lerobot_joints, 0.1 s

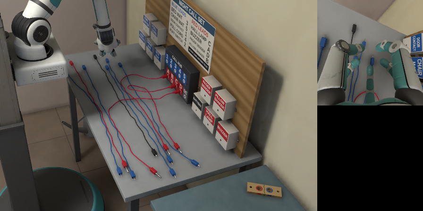R joints -25 42 127 -55 -38 120, 467 329 127, 24 67 -70, 83 -51 -21, 50, tips 0 -33 147, 32 -10 147, 19 26 147, -20 27 147, -32 -10 146. Torso joints 791. Base. Camera -97 -1507 1201, 35 72 -60, 92 -40 5
{"j1.pos": -24.7, "j2.pos": 42.0, "j3.pos": 127.0, "j4.pos": -55.1, "j5.pos": -38.5, "j6.pos": 119.6, "grip.pos": 32, "thumb_x.pos": 0.0, "thumb_y.pos": -32.8, "thumb_z.pos": 146.5, "index_x.pos": 32.0, "index_y.pos": -10.2, "index_z.pos": 146.6, "middle_x.pos": 19.3, "middle_y.pos": 26.5, "middle_z.pos": 146.6, "ring_x.pos": -19.8, "ring_y.pos": 27.0, "ring_z.pos": 146.5, "little_x.pos": -31.7, "little_y.pos": -10.4, "little_z.pos": 146.3, "t1.pos": 790.9, "forward.pos": 0.0, "left.pos": 0.0, "turn_left.pos": 0.0}

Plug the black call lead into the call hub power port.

{"j1.pos": -29.5, "j2.pos": 44.3, "j3.pos": 122.0, "j4.pos": -62.9, "j5.pos": -37.8, "j6.pos": 124.3, "grip.pos": 32, "thumb_x.pos": 0.0, "thumb_y.pos": -32.5, "thumb_z.pos": 146.3, "index_x.pos": 31.9, "index_y.pos": -10.5, "index_z.pos": 146.8, "middle_x.pos": 19.0, "middle_y.pos": 27.1, "middle_z.pos": 146.3, "ring_x.pos": -19.6, "ring_y.pos": 26.7, "ring_z.pos": 146.4, "little_x.pos": -31.8, "little_y.pos": -10.5, "little_z.pos": 146.3, "t1.pos": 790.9, "forward.pos": -0.1, "left.pos": 0.0, "turn_left.pos": 0.0}
